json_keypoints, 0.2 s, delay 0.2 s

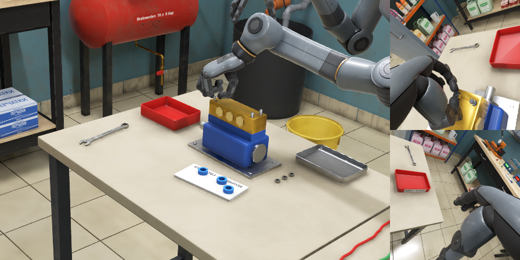R 480 -174 263, 0 0 -100, 100 0 0, 96, tips 17 -13 122, 29 106 123, 6 107 125, -18 107 121. L 590 190 145, -1 -1 -100, -100 -6 1, 0, tips 17 -33 107, 25 -57 108, 6 -44 67, -13 -41 58. Base. Camera 635 1745 787, 0 -90 -43, -100 -3 5
{"right": {"points": [479.9, -174.1, 383.1, 421.8, -174.1, 263.1, 537.8, -174.1, 263.0], "thumb": [16.9, -12.7, 121.9], "index": [29.1, 106.0, 123.5], "middle": [5.6, 107.0, 124.6], "ring": [-18.0, 106.8, 121.1]}, "left": {"points": [590.9, 191.4, 265.1, 579.5, 189.8, 145.2, 600.0, 191.0, 145.0], "thumb": [16.6, -33.5, 106.8], "index": [24.9, -57.1, 108.2], "middle": [5.6, -43.8, 66.5], "ring": [-13.3, -40.8, 58.1]}, "base": [0.0, 0.0, 0.000]}

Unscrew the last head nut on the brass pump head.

{"right": {"points": [480.0, -174.5, 382.9, 421.9, -174.5, 262.9, 537.9, -174.5, 262.9]}, "left": {"points": [588.7, 190.0, 264.9, 575.3, 185.8, 145.0, 601.0, 192.2, 144.8], "thumb": [16.4, -28.5, 106.7], "index": [24.9, -60.3, 108.2], "middle": [5.6, -43.9, 68.5], "ring": [-13.3, -40.8, 59.4]}, "base": [-0.1, 0.1, 0.000]}
